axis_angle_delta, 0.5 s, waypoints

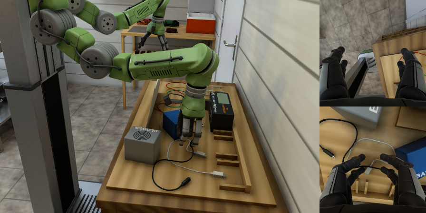R 517 -257 71, -9 -2 -100, -20 98 0, 33, tips 18 -24 147, 18 25 146, -18 27 147, -18 -28 147. L 300 443 167, -14 14 -98, 95 -25 -17, 126, tips 18 74 147, 18 -74 147, -18 -74 147, -18 74 147. Base. Camera 515 -992 535, -10 89 -44, 99 13 3

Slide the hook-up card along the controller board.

right position: 0.6 1.9 10.1; rotation: 0.25 -0.51 0.82 33.3; gripper: 3.3; thumb: 0.0 0.0 0.0; index: 0.0 0.0 0.0; middle: 0.0 -0.1 0.0; ring: 0.0 0.4 0.0
left position: -0.1 0.0 0.0
base: 0.0 0.0 0.0
